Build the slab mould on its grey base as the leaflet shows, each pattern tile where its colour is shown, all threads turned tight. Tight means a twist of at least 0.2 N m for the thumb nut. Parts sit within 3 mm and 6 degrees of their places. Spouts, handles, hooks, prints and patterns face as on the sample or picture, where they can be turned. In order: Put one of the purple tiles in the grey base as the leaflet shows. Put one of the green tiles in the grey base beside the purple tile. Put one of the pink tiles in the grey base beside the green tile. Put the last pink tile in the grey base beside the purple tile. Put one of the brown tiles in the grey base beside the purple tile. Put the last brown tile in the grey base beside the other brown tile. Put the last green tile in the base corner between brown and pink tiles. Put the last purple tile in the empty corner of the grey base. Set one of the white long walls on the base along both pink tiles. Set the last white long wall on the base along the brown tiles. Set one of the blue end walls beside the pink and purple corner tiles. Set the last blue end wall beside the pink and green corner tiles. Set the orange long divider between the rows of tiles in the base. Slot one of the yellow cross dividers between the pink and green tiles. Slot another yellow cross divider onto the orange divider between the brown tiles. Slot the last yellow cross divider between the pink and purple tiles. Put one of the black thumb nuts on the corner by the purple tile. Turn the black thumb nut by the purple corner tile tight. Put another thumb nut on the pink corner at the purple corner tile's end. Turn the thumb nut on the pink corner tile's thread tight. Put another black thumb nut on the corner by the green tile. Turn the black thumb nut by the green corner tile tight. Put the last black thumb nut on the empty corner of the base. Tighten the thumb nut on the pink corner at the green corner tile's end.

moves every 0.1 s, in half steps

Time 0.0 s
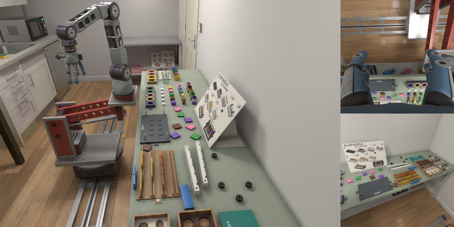C529 R361604547500600499492500600126t518426647i518574647m482574647r482426647e399523631

hold
B500499501
B500496503
B500492505
B500488508
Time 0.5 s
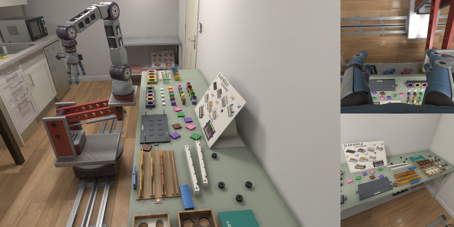C529 R362604545500600499491501600126t518426647i518574647m482574647r482426647e400523630

B500484511
B500480514
B499475516
B499471519
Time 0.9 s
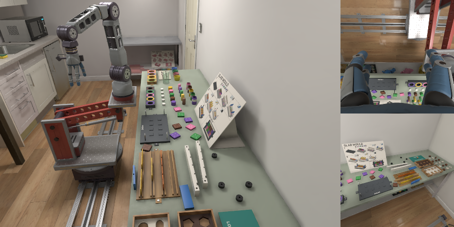C529 R366604539500600499487501599126t518426647i518574647m482574647r482426647e400523625

B499467521
B498463524
B497459526
B496455529
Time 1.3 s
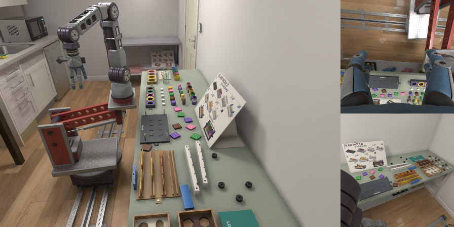C529 R373604527500600499481501598126t518426647i518574647m482574647r482426647e401523616

B495452531
B493448533
B491445535
B489441536
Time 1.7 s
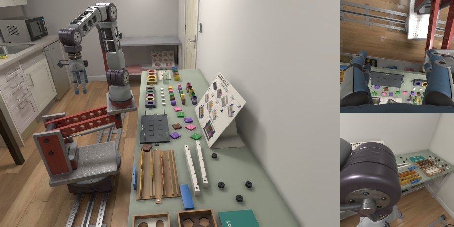C529 R382604511500600499472501596126t518426647i518574647m482574647r482426647e402523602

B488438538
B486435540
B483433542
B479431543
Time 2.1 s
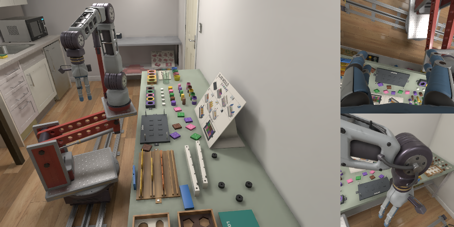C529 R393604491500600499461501592126t518426647i518574647m482574647r482426647e403523584

B477430543
B475428544
B472428545
B468427547
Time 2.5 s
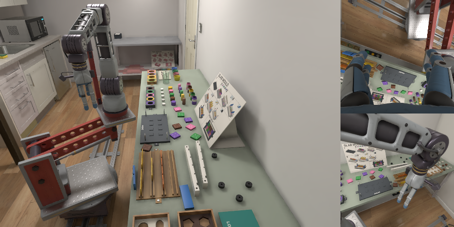C529 R404604469500600499450500587126t518426647i518574647m482574647r482426647e402523562

B466427547
B464427547
B461429547
B458431547
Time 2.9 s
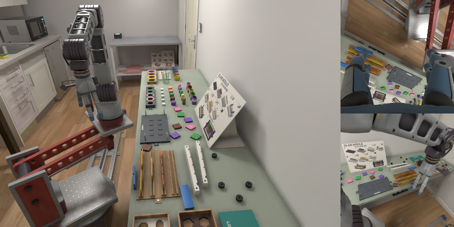C529 R414604446500600499439500579126t518426647i518574647m482574647r482426647e401523538

B456432547
B455434547
B453436546
B452440545
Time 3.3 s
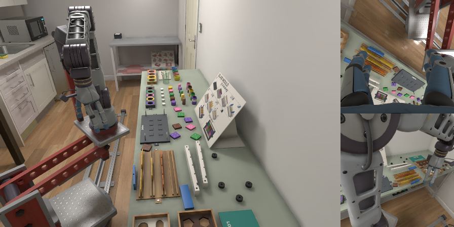C529 R424604424500600499429500571126t518426647i518574647m482574647r482426647e398523513

B451443544
B451446544
B451449543
B452452541
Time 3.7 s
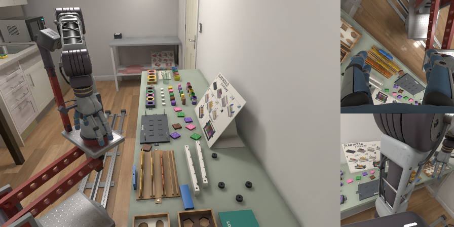C529 R431604405500600499421500561126t518426647i518574647m482574647r482426647e394523490

B453456539
B453459538
B454463536
B457466534
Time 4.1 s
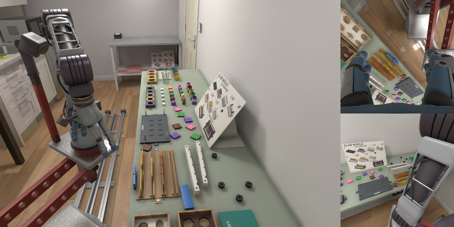C529 R436604389500600499415500552126t518426647i518574647m482574647r482426647e390523470

B459470532
B461473531
B464476529
B467478526
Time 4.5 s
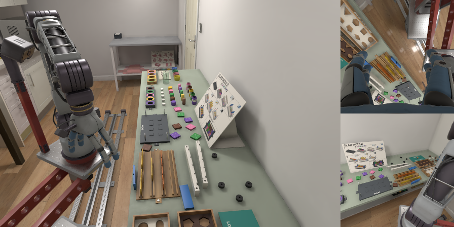C529 R440604378500600499411500545126t518426647i518574647m482574647r482426647e387523454

B470482523
B473484520
B476487518
B479489516
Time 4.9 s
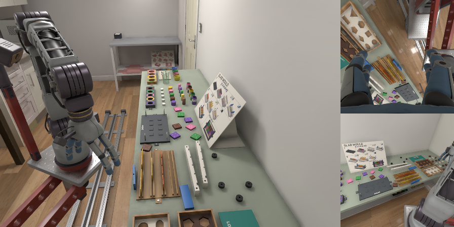C529 R441604371500600499408501540126t518426647i518574647m482574647r482426647e384523444

B483491514
B487492510
B490495507
B494497504
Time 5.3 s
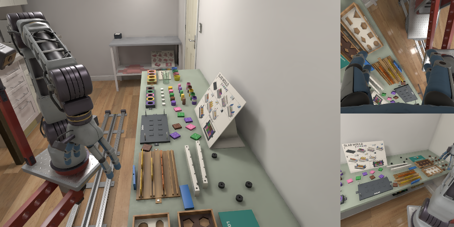C529 R442604366500600499407500536126t518426647i518574647m482574647r482426647e383523438

hold
hold
hold
hold
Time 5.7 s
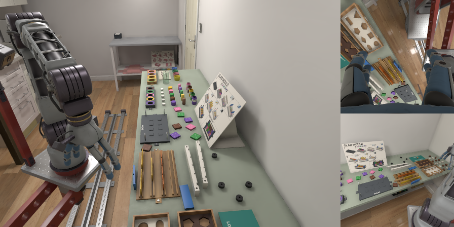C529 R442604366500600499407501536126t518426647i518574647m482574647r482426647e383523438

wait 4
R507504513500492500500t500503500i500497500m500497500r500503500
R514506528500484500500t500507500i500493500m500493500r500507500
R524510547500472500500t500510500i500491500m500491500r500509500
R529514559500464500500t500510500i500490500m500490500r500510500
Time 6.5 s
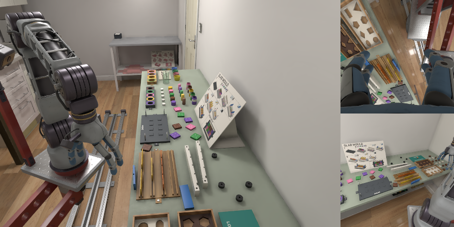C529 R445605371500600499404501526117t518433647i518567647m482567647r482433647e382523439

R533516568500460500500t500509500i500490500m500490500r500510500
R534516571500460500500t500506500i500489500m500489500r500511500
R535516569500460500500t500505500i500489500m500489500r500511500
R535518569502460501500t500505500i500489500m500489500r500511500
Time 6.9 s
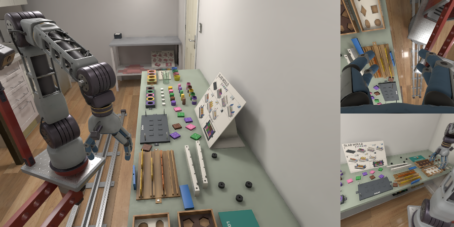C529 R452609385500600499400500498094t518443647i518553647m482553647r482447647e380523442

R533518568503460499500t500507500i500489500m500489500r500511500
R533516568501460498500t500507500i500489500m500489500r500511500
R533514568501460498500t500508500i500489500m500489500r500511500
R535516569500458500500t500508500i500495500m500495500r500505500
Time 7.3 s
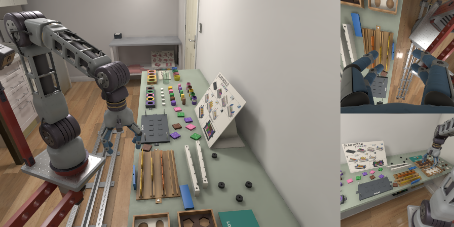C529 R459612399500600499405500470072t518452647i518540647m482540647r482460647e379523443

R536516568502460501500t500509500i500495500m500495500r500505500
R535516569502460501500t500509500i500496500m500496500r500504500
R535516569503460499500t500504500
R535518569501460498500t500505500
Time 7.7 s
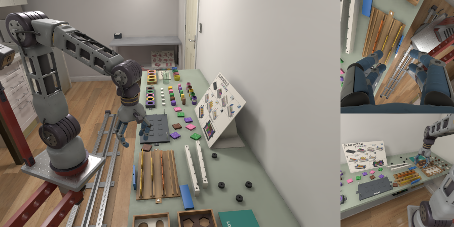C529 R466615413500600499417499444057t518462647i518535647m482535647r482465647e382523443

R533518568501460498500t500503499i500495499m500495499r500505499
R533518568500460500500t500509498i500487497m500487497r500513497
R533516568502460501500t500502500i500500499m500500499r500500499
R535516569502460501500i500504501m500504501r500496501
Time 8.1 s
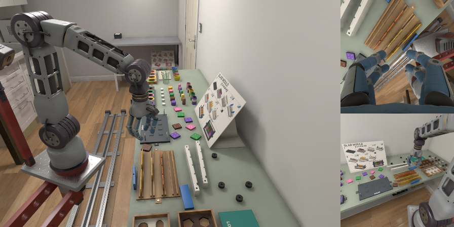C529 R473619427500600499436499423042t518469646i518527645m482527645r482473645e386523443

R535516569501458498500
R535516569501458498500
R536516568503460499500i500501500m500501500r500499500
R536516568502460501500
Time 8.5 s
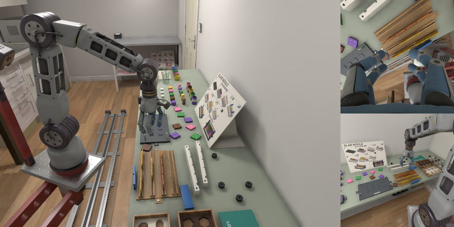C529 R480622441500600499461499408051t518467647i518533647m482533647r482467647e393524444

R535518569500460500500
R535516569500460500500
R533516568501460498500
R535516569503460499500
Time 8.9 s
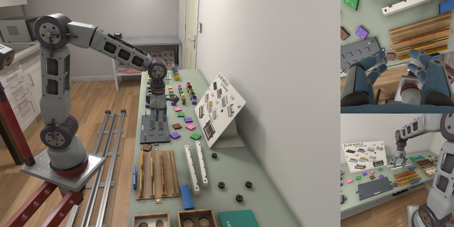C529 R488626455500600499488499401051t518466647i518534647m482534647r482466647e401526447

R533516568502460501500
R535518569502460501500
R533518568500460500500
R535520569501460498500
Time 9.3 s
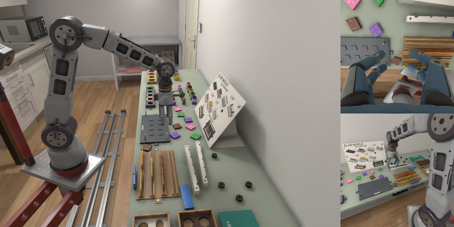C529 R494629470500600499517499401051t518466647i518534647m482534647r482466647e410528452

R535526569501460498500
R535536569502458501500
R534554567502460501500
R533572564500462500500
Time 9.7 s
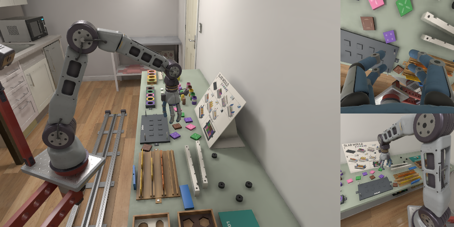C529 R502636484500600499544500410051t518466647i518534647m482534647r482466647e421533459

R525590550501470498500
R517600536501478498500
R509586516
R502566508500496500500
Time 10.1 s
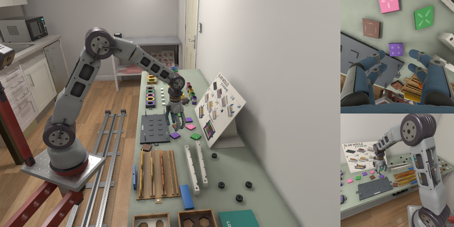C529 R506655492500600499558499419051t518466647i518534647m482534647r482466647e432540465

R500534500
R500514500
hold
hold
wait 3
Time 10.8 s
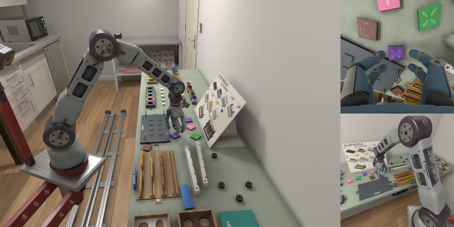C529 R506659492500600499558499419051t518466647i518534647m482534647r482466647e434542466

hold
R507512508
R515524515501500498500
R517534519
R513532514
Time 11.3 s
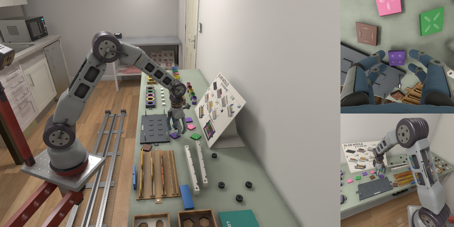C529 R508662494501600500558499419051t518466647i518534647m482534647r482466647e437544468

R507534508
R504530502
R500520500
hold
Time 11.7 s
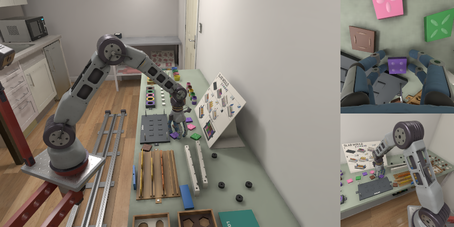C529 R509669495501600500558499419051t518466647i518534647m482534647r482466647e440547469

R500500500
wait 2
Rt500504500i500496500m500496500r500504500
R500498500t500505500i500495500m500495500r500505500
Rt500501500i500499500m500499500r500501500
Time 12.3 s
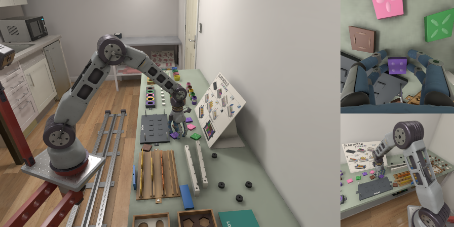C529 R509669495501600500558499419044t518470647i518530647m482530647r482470647e440547469

Rt500505499i500493499m500493499r500507499
R508500507t500509498i500488497m500488497r500512497
R517500511t500501500i500499500m500499500r500501500
R521502516i500503501
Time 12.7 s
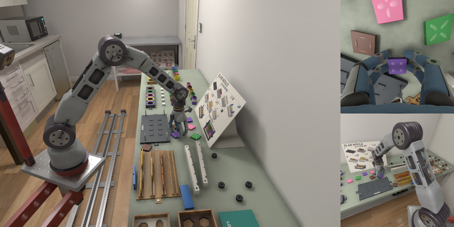C529 R511669497501600500558499419034t518474646i518525646m482529647r482471646e441548470

R520502513
R513502509m500499500r500501500
Rm500498500r500502500
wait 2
R500498500t500496500i500504500m500502500r500498500
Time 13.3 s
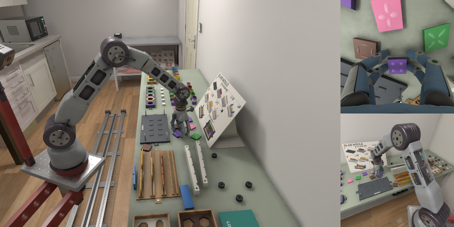C529 R513669498501600500558499419040t518472647i518528647m482529647r482471647e443550471

Rt500494500i500506500m500504500r500496500
Rm500505500r500495500
Rt500498500m500503500r500497500
hold
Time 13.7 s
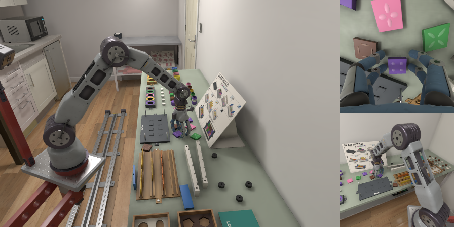C529 R513669498501600500558499419051t518466647i518533647m482534647r482466647e442550471

R498496499
R496484498
R492474493
R485472490
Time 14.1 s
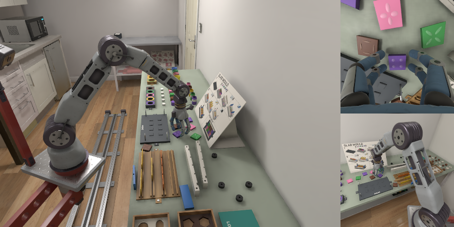C529 R513666498501600500558499419051t518466647i518534647m482534647r482466647e441548470

R479480484
R483488489
hold
hold
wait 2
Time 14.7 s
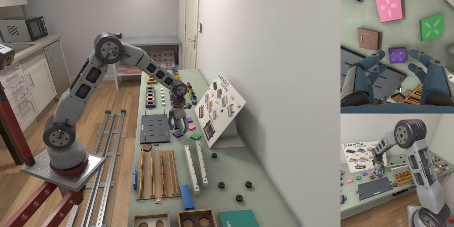C529 R510663496501600500558499419051t518466647i518534647m482534647r482466647e438545468

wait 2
R500512500
R500524500
R498530499
R498526499
